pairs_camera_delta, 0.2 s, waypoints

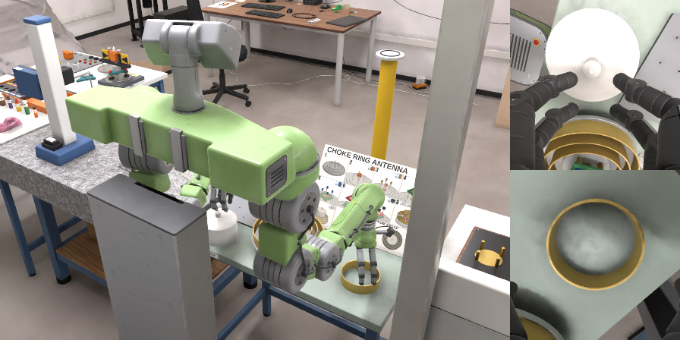R 334 295 1600, 2 86 50, 3 50 -86, 126, tips 19 -91 136, 18 91 135, -18 91 135, -18 -91 135. L -113 119 1786, 2 86 50, 23 -50 84, 35, tips 19 25 146, 18 -25 147, -18 -25 147, -18 25 147. Base. Camera 1139, -2 -86 -50

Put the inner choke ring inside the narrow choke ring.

R: position x=+1 y=+7 z=+4 rotation rx=+0.0 ry=+0.0 rz=+0.2 thumb thumb_x=+0 thumb_y=+13 thumb_z=+9 index index_x=+0 index_y=-12 index_z=+8 middle middle_x=+0 middle_y=-10 middle_z=+8 ring ring_x=+0 ring_y=+11 ring_z=+8 | L: position x=+0 y=+0 z=+0 rotation rx=-0.3 ry=-0.1 rz=+0.0 grip=-1 thumb thumb_x=+0 thumb_y=+1 thumb_z=+0 index index_x=+0 index_y=+0 index_z=+0 middle middle_x=+0 middle_y=+0 middle_z=+0 ring ring_x=+0 ring_y=+1 ring_z=+0 | base forward=+0 left=+0 turn_left=+0.0
